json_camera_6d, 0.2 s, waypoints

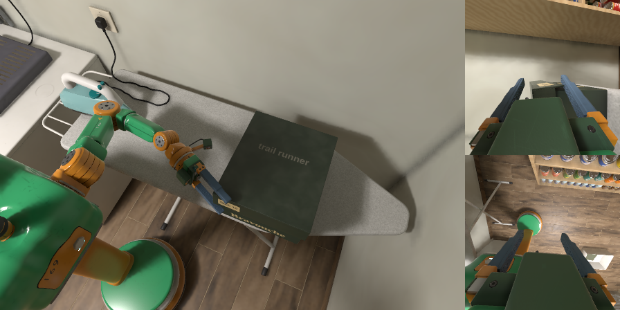R -250 389 427, 2 47 88, -40 81 -43, 80. L -26 123 744, 66 71 -22, -22 47 86, 78. Camera 1722, -2 -47 -88
{"right": {"position": [-0.250, 0.389, 0.427], "rotation": [0.917, 0.341, -0.208, -0.398, 0.812, -0.427], "gripper": 0.080}, "left": {"position": [-0.026, 0.123, 0.744], "rotation": [-0.715, 0.523, -0.465, -0.217, 0.465, 0.858], "gripper": 0.078}}

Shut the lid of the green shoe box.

{"right": {"position": [-0.249, 0.389, 0.427], "rotation": [0.917, 0.341, -0.207, -0.398, 0.811, -0.428], "gripper": 0.080}, "left": {"position": [-0.026, 0.129, 0.753], "rotation": [-0.716, 0.543, -0.438, -0.202, 0.439, 0.875], "gripper": 0.078}}
